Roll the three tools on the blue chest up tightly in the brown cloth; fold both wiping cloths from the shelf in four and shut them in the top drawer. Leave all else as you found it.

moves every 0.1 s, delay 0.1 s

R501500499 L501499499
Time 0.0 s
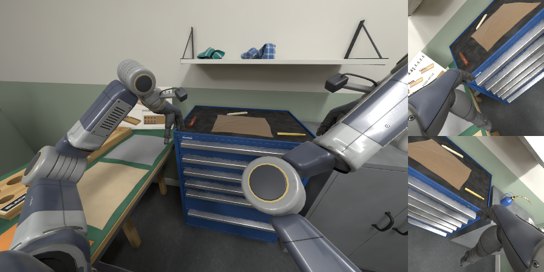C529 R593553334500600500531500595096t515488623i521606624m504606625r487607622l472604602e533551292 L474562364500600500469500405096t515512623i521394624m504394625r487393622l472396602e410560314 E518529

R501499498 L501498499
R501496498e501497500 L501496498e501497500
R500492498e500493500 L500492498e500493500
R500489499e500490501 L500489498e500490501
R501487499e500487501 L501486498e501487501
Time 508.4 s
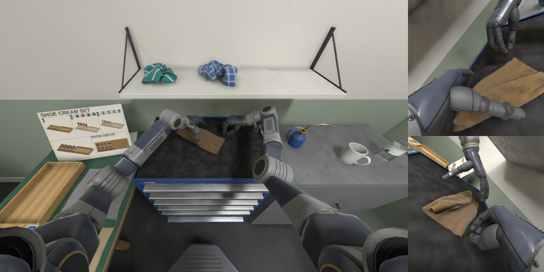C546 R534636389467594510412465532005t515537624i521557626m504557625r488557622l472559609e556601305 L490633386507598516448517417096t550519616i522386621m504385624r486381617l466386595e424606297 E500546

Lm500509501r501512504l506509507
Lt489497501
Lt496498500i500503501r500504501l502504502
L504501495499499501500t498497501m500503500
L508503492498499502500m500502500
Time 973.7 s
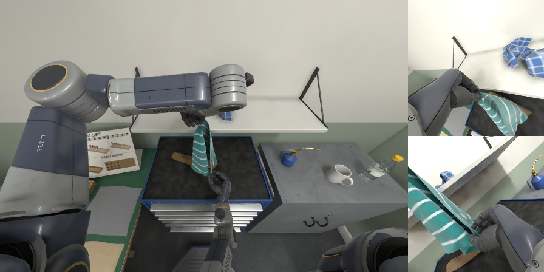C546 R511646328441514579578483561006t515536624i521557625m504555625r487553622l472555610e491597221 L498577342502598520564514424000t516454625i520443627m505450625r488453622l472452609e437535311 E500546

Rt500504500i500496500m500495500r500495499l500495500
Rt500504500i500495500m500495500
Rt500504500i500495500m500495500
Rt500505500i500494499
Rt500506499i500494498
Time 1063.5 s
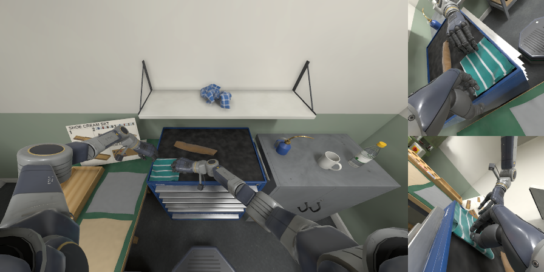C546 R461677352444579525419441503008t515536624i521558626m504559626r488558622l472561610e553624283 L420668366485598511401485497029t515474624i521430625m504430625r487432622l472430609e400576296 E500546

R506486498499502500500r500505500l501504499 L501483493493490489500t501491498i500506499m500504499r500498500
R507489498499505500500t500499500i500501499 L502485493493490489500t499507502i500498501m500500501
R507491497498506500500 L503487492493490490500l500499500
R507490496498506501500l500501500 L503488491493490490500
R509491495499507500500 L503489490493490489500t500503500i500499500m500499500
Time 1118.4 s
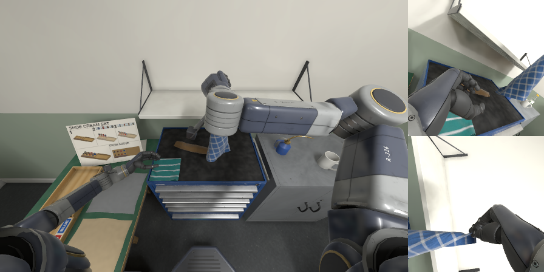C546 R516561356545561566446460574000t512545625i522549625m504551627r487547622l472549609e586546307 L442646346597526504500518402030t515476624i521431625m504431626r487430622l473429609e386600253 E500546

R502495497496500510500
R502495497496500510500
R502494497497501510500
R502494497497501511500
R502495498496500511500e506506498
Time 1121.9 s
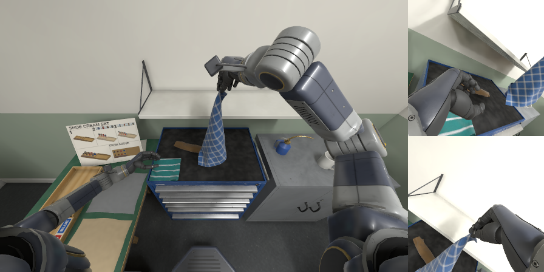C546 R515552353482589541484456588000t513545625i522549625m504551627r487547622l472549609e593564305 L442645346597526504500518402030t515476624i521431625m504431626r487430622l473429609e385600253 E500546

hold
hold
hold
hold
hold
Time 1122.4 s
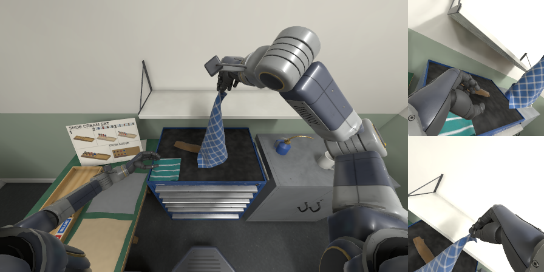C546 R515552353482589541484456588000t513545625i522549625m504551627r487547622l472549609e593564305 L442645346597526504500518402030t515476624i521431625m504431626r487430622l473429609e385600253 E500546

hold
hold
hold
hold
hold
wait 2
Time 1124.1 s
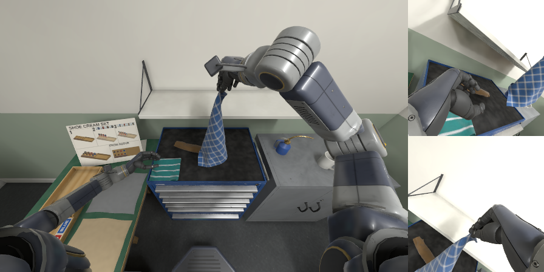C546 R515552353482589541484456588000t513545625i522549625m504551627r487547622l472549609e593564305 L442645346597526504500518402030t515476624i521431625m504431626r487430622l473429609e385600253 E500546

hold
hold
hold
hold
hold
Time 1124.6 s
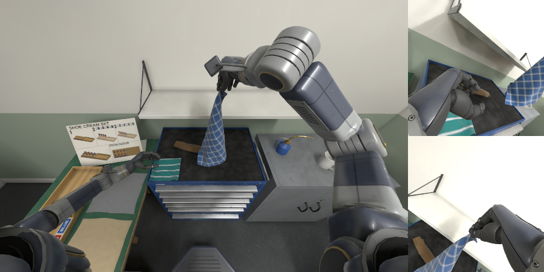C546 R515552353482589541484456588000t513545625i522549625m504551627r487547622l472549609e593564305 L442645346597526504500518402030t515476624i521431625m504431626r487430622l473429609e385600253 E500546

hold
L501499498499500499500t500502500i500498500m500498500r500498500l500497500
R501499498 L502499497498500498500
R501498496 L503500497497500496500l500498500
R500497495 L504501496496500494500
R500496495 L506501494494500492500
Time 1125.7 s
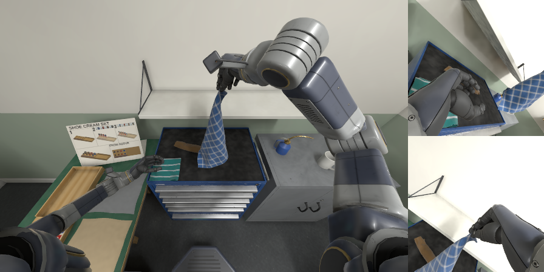C546 R515550349482589541484456588000t513545625i522549625m504551627r487547622l472549609e592561306 L448646342600500502502496400034t515478624i521429626m504429626r487428622l473426609e388604252 E500546

R500494492 L513502493490500488500
R499494491 L513503493490499488500
R499494491 L513503494490499488500
R500494492 L514502494491500489500
R500494492 L515502494491500489500
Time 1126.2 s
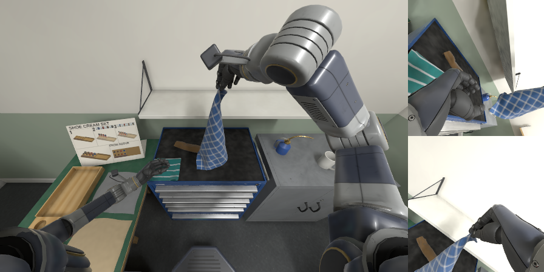C546 R514546345482589541484456588000t513545625i522549625m504551627r487547622l472549609e591558307 L455647339597477505500477403034t515478624i521429626m504429626r487428622l473426609e391608251 E500546

R500494492 L516503494490500488500
R500495492 L515503494490499488500
R499495493 L516503494491499488500
R499495493 L516503495491500488500
R500495494 L516503495490500489500
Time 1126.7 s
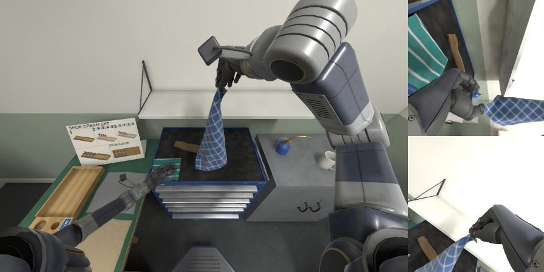C546 R513544342482589541484456588000t513545625i522549625m504551627r487547622l472549609e589556307 L463648337589456512493460409034t515478624i521429626m504429626r487428622l473426609e395613250 E500546

R500496495 L517503496490500489500
R500497495 L518503496491500488500
L519503496491499488500
R501499497 L520504495490499488500
L521504496490500488500
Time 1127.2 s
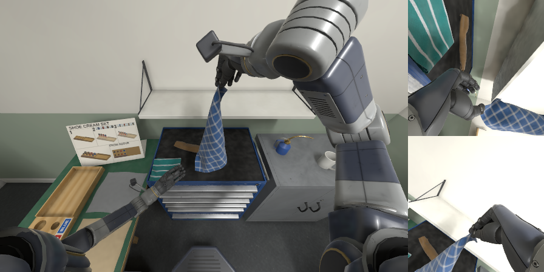C546 R513543341482589541484456588000t513545625i522549625m504551627r487547622l472549609e589554308 L473650336577440523483446418034t515478624i521429626m504429626r487428622l473426609e401619249 E500546

L521504496491500488500
L521505496491500489500
L519505497492500491500
L516504497493500492500
L512502498495499494500
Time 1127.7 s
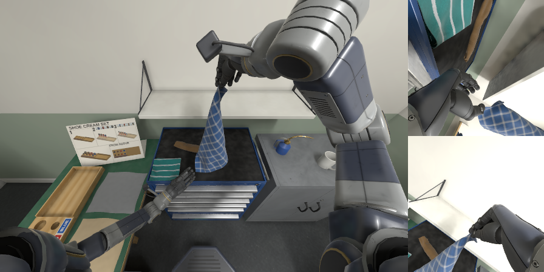C546 R513543340482589541484456588000t513545625i522549625m504551627r487547622l472549609e589554308 L483652335564431534471438427034t515478624i521429626m504429626r487428622l473426609e408624249 E500546

L509501498497499496500
L505501498498500498500
L502500499499500499500
hold
hold
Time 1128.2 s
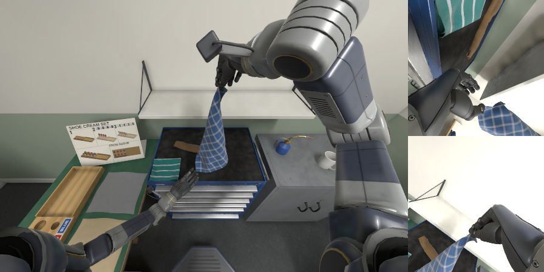C546 R513543341482589541484456588000t513545625i522549625m504551627r487547622l472549609e589554308 L485653335560429537469437429034t515478624i521429626m504429626r487428622l473426609e410626248 E500546

hold
hold
R500499498
R499499498 L500500498
hold
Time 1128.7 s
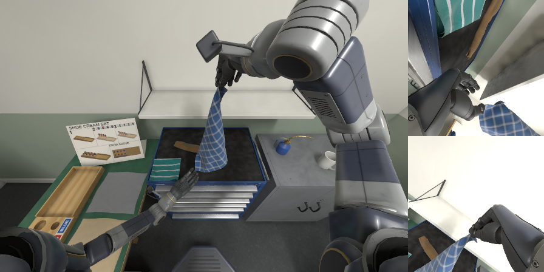C546 R513543340482589541484456588000t513545625i522549625m504551627r487547622l472549609e588554308 L485653335560429537469437429034t515478624i521429626m504429626r487428622l473426609e410625248 E500546

hold
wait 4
L500498499
L501497499
L502496498
L503494498
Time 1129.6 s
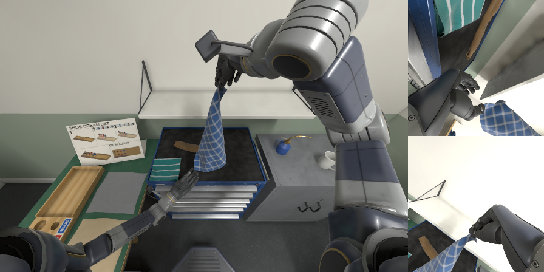C546 R513543340482589541484456588000t513545625i522549625m504551627r487547622l472549609e589554308 L485652335560429537469437429034t515478624i521429626m504429626r487428622l473426609e409625248 E500546

L505493498
L506492498
L506491498
L506491498
L506491498
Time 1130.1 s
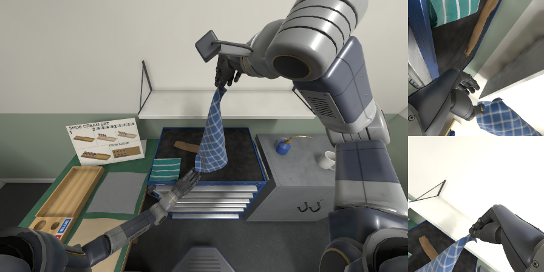C546 R513543340482589541484456588000t513545625i522549625m504551627r487547622l472549609e588554308 L488648335560429537469437429034t515478624i521429626m504429626r487428622l473426609e409625247 E500546

L505490498
L505491498
L506492498
L505493498
L504493498
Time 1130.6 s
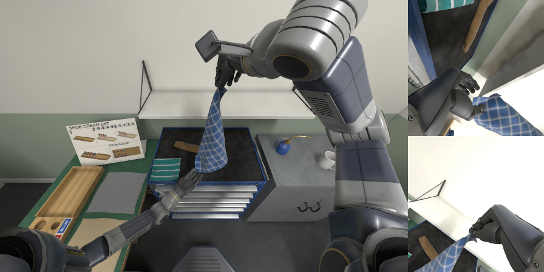C546 R513543340482589541484456588000t513545625i522549625m504551627r487547622l472549609e589554308 L491643334560429537469437429034t515478624i521429626m504429626r487428622l473426609e408625246 E500546

L503495499
L502497499
hold
hold
hold
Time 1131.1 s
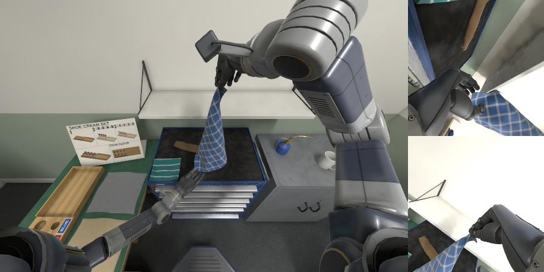C546 R513543340482589541484456588000t513545625i522549625m504551627r487547622l472549609e588554308 L492642334560429537469437429034t515478624i521429626m504429626r487428622l473426609e408625246 E500546

Lt500495500i500505500m500506500r500506500l500505500
hold
Lt500495500i500506500m500506500r500506500
Lt500496500i500506500m500506500r500506499l500505500
Lt500496500i500506500m500506500r500506500l500505500
Lt500496500i500506500m500506500r500506500l500505500
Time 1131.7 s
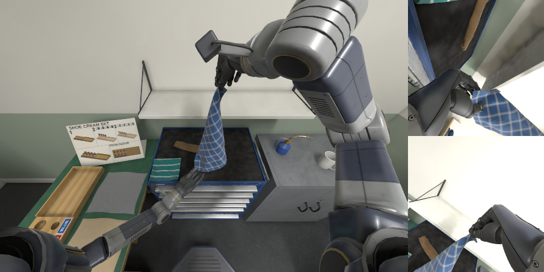C546 R513543340482589541484456588000t513545625i522549625m504551627r487547622l472549609e588554308 L492642334560429537469437429018t515471624i521438626m504438626r487437622l472434609e408625246 E500546

Lt500496500i500506500m500506500r500505500l500505500
Lt500496500i500506500m500506500r500506500l500505500
Lt500496500i500506500m500506500r500506500l500506500
Lt500496500i500506499m500506499r500506500l500506500
Lt500496500i500507499m500506499r500506500l500506500
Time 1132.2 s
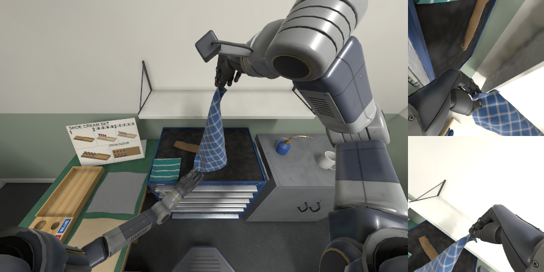C546 R513543340482589541484456588000t513545625i522549625m504551627r487547622l472549609e588554308 L492642334560429537469437429003t515465624i521447626m504447626r487446622l472442609e408625246 E500546

Lt500495500i500506499m500506500r500506500l500506500
Lt500495500r500505500l500506500
Lt500494500i500504499m500503500l501505500
Lt500492500
Lt500493499i500503499
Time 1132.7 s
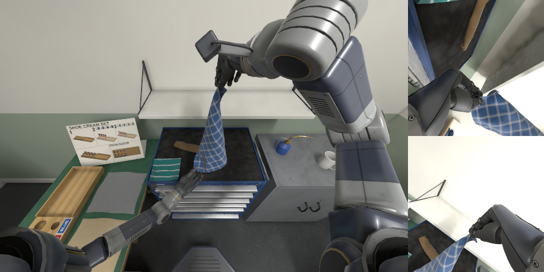C546 R513543340482589541484456588000t513545625i522549625m504551627r487547622l472549609e588554308 L492642334560429537469437429000t515463626i521450626m504452626r487453622l473450610e408625246 E500546

Lt501486495i499508497m500504498
Lt502476490i498513494m501507496
Lt503470486i497517493m501509495
hold
hold
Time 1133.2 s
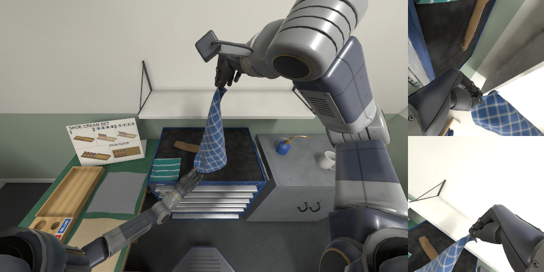C546 R513543340482589541484456588000t513545625i522549625m504551627r487547622l472549609e588554308 L492642334560429537469437429000t515460625i523452625m503453625r487453622l473451610e408625246 E500546

Lm502507496
Li496514493
hold
hold
Li497516493
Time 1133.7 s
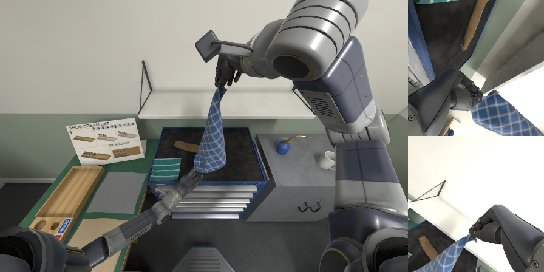C546 R513543340482589541484456588000t513545625i522549625m504551627r487547622l472549609e588554308 L492642334560429537469437429000t515459625i522450625m504453625r487453622l473451610e408625246 E500546

hold
hold
hold
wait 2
Le495495510
Le491492517
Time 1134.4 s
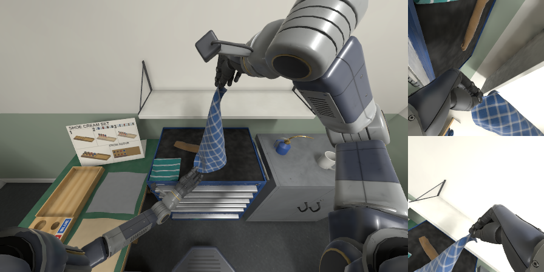C546 R513543340482589541484456588000t513545625i522549625m504551627r487547622l472549609e588554308 L492642334560429537469437429000t515460625i523451625m504453625r487453622l473451610e407624248 E500546

Le491492518
R501500499e503499498 L499499499500500501500e492491517
R503500499500500501500 L496498499501500504500e490490512
R505502498 L493498500502500507500e488490507
R507503498499499502500 L492497500502501509500e487489503
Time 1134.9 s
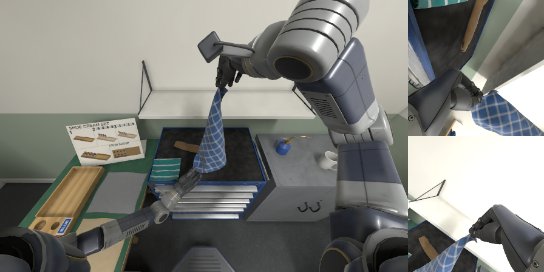C546 R514543340482589541485456588000t513545625i522549625m504551627r487547622l472549609e590555307 L491641334564432536472436428000t515460625i523451625m504453625r487453622l473451610e402619255 E500546

R508503499499499502500 L491496500501501509500
R508504500499500502500 L490497500501500510500
R508504500499500502500 L490496501502500511500
R508505500499499502500 L490495501502501511500
R509506500499499502500 L489495501502501511500
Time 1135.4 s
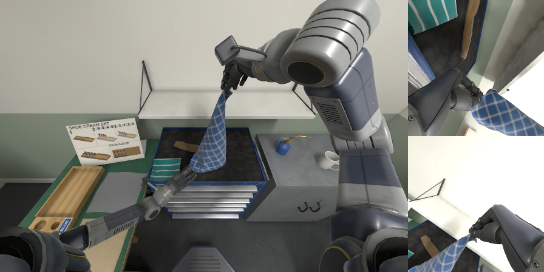C546 R518546341478589539485457589000t513545625i522549625m504551627r487547622l472549609e594561305 L486640335577446533485434427000t515460625i523451625m505453625r487453622l473451610e394612254 E500546

R509506500499499502500 L489495501502500511500
R510506500498499503500 L489494501502500511500
R510507500498499503500 L489493501502500512500
R510508500499499502500 L490493502503500512500
R510508500499499502500 L489492502503500512500
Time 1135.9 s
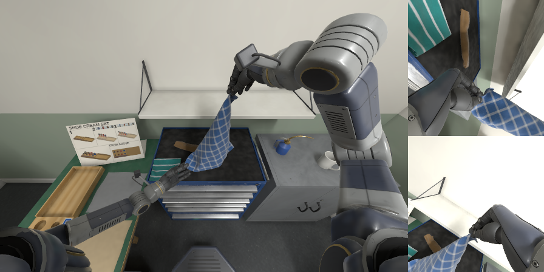C546 R523550342473589536485459590000t513545625i522549625m504551627r487547622l472549609e598569302 L480638336587463531499435424000t515460625i523451625m504453625r487453622l473451610e388605251 E500546

R511509500498500503500 L489492501502501513500
R511509501498499503500 L489492502503501513500
R511510501499499503500 L490491502503500513500
R511511501499499503500e508516488 L491490502503500513500
R511511501498499503500 L491489502503500513500
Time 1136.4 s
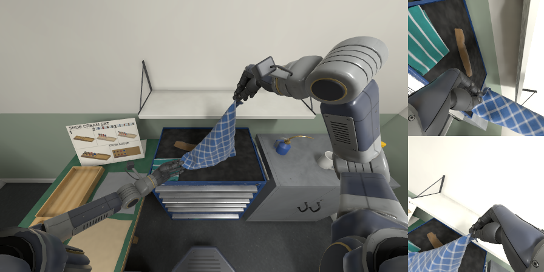C546 R529556343467589533486461591000t513545625i522549625m504551627r487547622l472549609e603578296 L474634338594485529514440421000t515459625i523451625m504453625r487453622l473451610e383597249 E500546

R511511500498499503500 L491489502503500514500
R511512500499499503500 L491489502504501514500
R511513501498499503500 L493489502504501514500
R511513502498499503500 L494489503503501514500
R513514502498499503500 L493488503504501514500
